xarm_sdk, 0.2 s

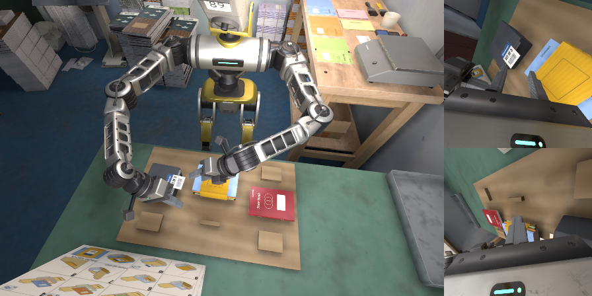R 609 -116 128, 5 64 -77, -6 -77 -64, 0. L 509 -67 135, -3 -72 -70, -28 68 -68, 43. Base. Camera 847 43 790, -58 -5 -81, -9 100 0
right.set_servo_cartesian([609.1, -116.5, 127.5, -140.2, 0.2, -4.4])
right.set_gripper_position(0)
left.set_servo_cartesian([509.3, -66.6, 134.5, -135.6, -12.7, -169.9])
left.set_gripper_position(336)
base.move(0.0, 0.0, 0.0)

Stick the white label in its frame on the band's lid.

right.set_servo_cartesian([609.2, -116.5, 127.5, -140.2, 0.2, -4.5])
left.set_servo_cartesian([514.3, -85.1, 128.8, -135.1, -6.9, -177.4])
base.move(-0.1, 0.0, 0.0)
